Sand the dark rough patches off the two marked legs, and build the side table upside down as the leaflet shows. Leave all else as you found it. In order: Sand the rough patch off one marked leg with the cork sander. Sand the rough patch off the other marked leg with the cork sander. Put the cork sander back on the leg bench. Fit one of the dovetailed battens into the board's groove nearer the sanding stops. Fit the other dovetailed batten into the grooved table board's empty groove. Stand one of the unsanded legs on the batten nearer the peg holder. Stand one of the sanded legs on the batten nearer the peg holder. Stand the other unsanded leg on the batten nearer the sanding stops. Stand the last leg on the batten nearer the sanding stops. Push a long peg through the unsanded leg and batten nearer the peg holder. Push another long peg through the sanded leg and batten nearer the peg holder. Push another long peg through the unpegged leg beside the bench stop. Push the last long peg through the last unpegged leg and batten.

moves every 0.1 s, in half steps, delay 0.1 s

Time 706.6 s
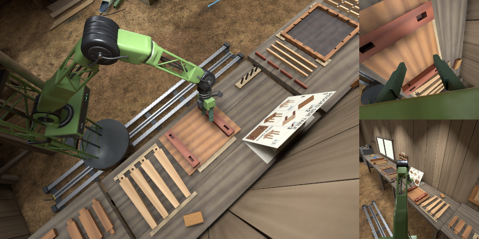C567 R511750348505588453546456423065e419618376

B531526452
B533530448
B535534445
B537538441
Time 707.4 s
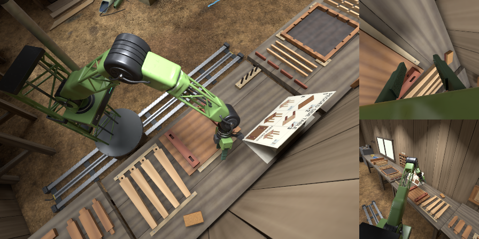C567 R523750295489588454517456412065e445618353

B534560428
B532563427
B529566427
B525568427
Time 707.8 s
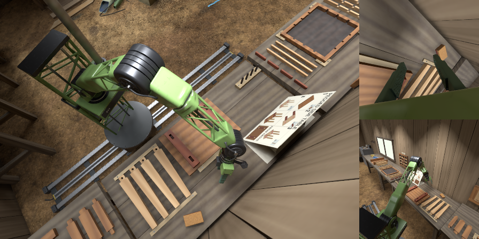C567 R518750269480588458498456410065e455618341

B522569426
B518569427
B513569428
B508567430
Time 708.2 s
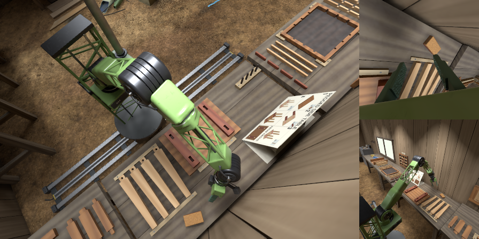C567 R504750249471588463478456413065e460618334

B505565431
B502562433
B498558436
B495554440
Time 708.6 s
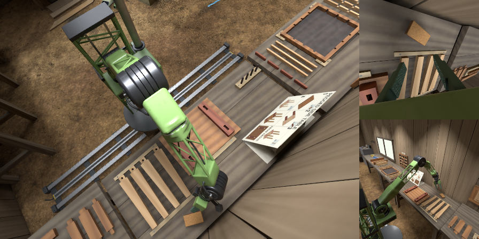C567 R484750239464588470460456419065e458618330

B494550443
B492545447
B491540451
B491535456
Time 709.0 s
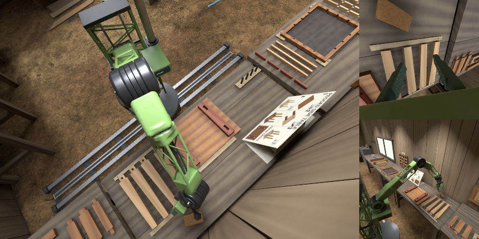C567 R462750237459588477447456427065e452618331

B490531460
B491526465
B492521470
B493517476
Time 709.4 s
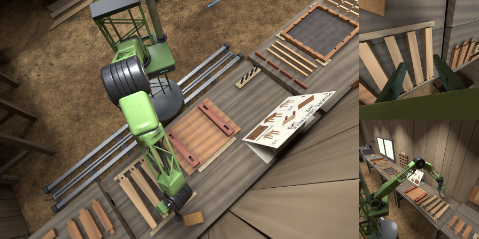C567 R444750239457588482439456434065e446618333

B495513481
B496509487
B498505493
hold
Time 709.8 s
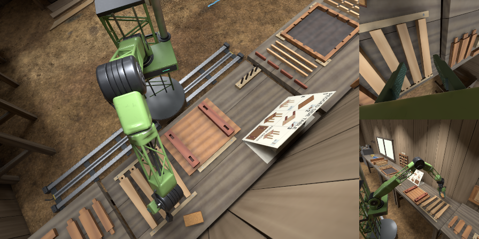C567 R436750240456588484436456437065e442618335

hold
hold
hold
hold
hold
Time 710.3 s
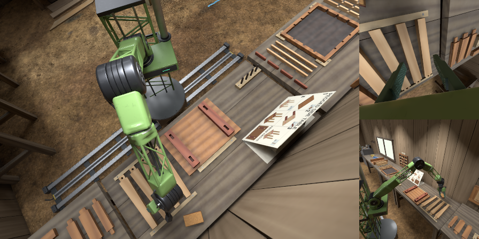C567 R436750240456588484436456437065e442618335

R501500502498504501500
R502502503497508502500
R504504507494516502500
R505504511489522502500
R506504513488528503500
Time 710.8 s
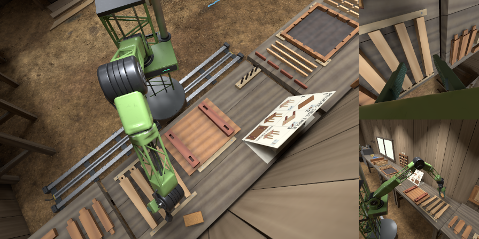C567 R436750241454587485432454443065e443619334

R508504516489532505500
R508506516487534506500
R508506516486534504500
R508506516486534504500
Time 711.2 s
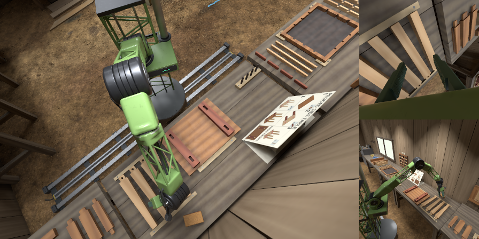C567 R438751244448584488423447465065e447620334

R508506516487532506500
R508506516487532506500
R508506516486534504500
R507506517486534504500
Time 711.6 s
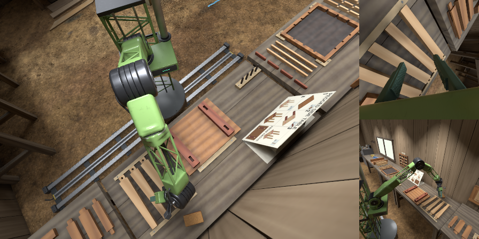C567 R440752248442581493419442491065e450623333

R508506519486534504500
R509506518486534504500
R509508518487534506500
R509508518487532506500
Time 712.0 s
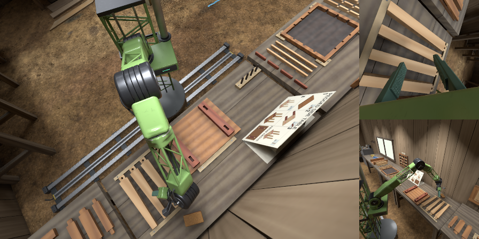C567 R442754252439579500422440518065e453626332

R511506517486532504500
R509506518486534504500
R509508518486534504500
R509510518486534504500
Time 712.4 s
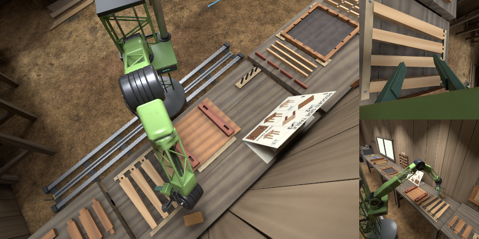C567 R444755256436577508433440543065e455629331

R509508518486534504500
R508508516486532504500
R509506518486534504500
R511506517486534504500
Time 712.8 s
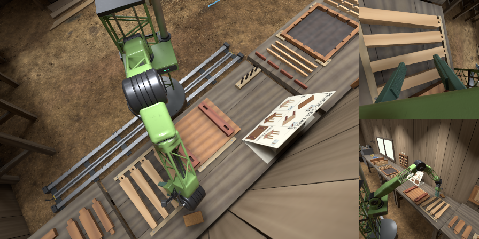C567 R446757259437576515448444565065e457631330

R511510517489534505500
R509510518486534504500
R509510518486534504500
R510510519486532504500
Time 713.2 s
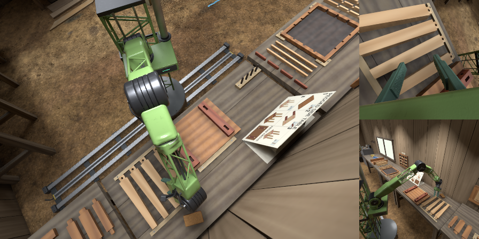C567 R448759263439576524470450581065e457633329

R511512517486532504500
R509510518486534504500
R508510516486534504500
R509512518488534503500
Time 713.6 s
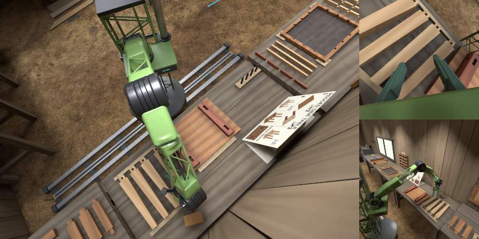C567 R450761267443577530493459591065e457634328

R511510517488534503500
R508510516486534504500
R508512516486532504500
R508512516486532504500
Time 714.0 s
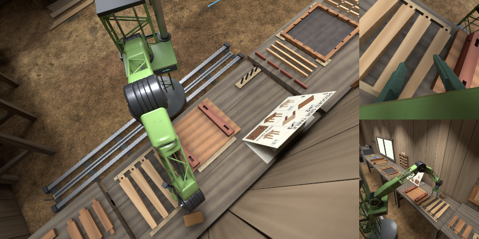C567 R453764271449578536519469593065e456635327

R509514513486534504500
R509514513486534504500
R506514513486534504500
R506514513486534504500
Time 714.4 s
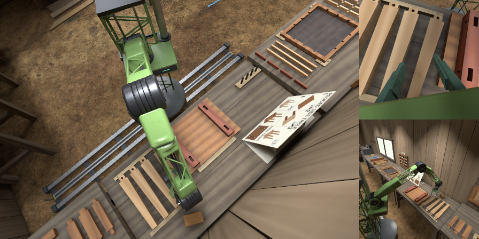C567 R454767274456581540543480588065e455635327

R504516514488532503500
R504518514488532503500
R502516511486534504500
R501516509486532504500
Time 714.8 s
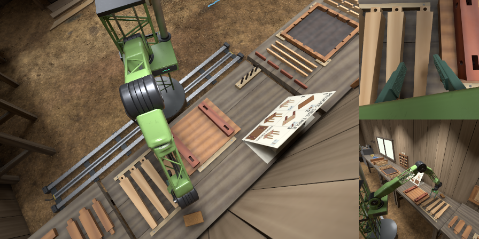C567 R455770277464583541564490576065e453634327

R501516509488528503500
R500512507491522504500
R499510506494516502500
R499506503497510499500
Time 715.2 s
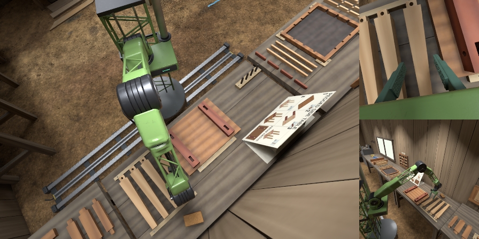C567 R456773279470586541579499561065e451633327

R500504500
hold
hold
hold
